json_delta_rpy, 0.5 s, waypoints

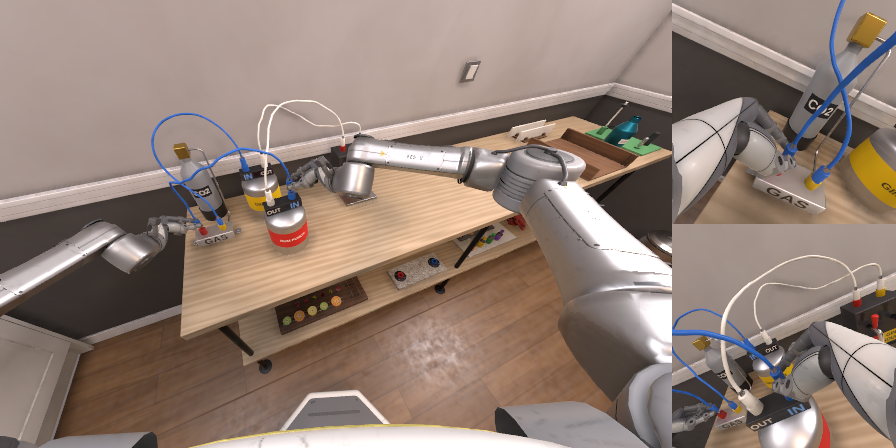R 690 99 253, 9 85 -52, 100 -9 2, 5, tips 16 35 135, 20 62 136, 7 49 67, -11 47 60. L 692 459 93, 62 -54 -57, -64 -76 3, 5, tips 16 -34 135, 17 -62 136, 7 -49 67, -11 -47 60. Base. Camera 136 -2 665, 68 -4 -73, -5 -100 0

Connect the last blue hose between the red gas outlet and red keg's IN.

{"right": {"position": {"x": -0.3, "y": -0.1, "z": -5.2}, "rotation": {"roll": -2.2, "pitch": 4.2, "yaw": -0.1}, "grip": 0.00, "thumb": {"thumb_x": 5.0, "thumb_y": 23.0, "thumb_z": -8.0}, "index": {"index_x": 1.0, "index_y": -22.0, "index_z": -10.0}, "middle": {"middle_x": -0.1, "middle_y": 0.6, "middle_z": -0.8}, "ring": {"ring_x": 0.0, "ring_y": 0.0, "ring_z": 0.1}}, "left": {"position": {"x": 0.7, "y": -1.0, "z": -3.7}, "rotation": {"roll": 1.9, "pitch": -1.8, "yaw": -0.1}, "grip": 0.00, "thumb": {"thumb_x": 6.0, "thumb_y": -21.0, "thumb_z": -7.0}, "index": {"index_x": 3.6, "index_y": 19.5, "index_z": -8.1}, "middle": {"middle_x": 0.0, "middle_y": 0.0, "middle_z": 0.1}, "ring": {"ring_x": 0.0, "ring_y": 0.0, "ring_z": 0.1}}, "base": {"forward": 0.1, "left": 0.2, "turn_left": 0.0}}
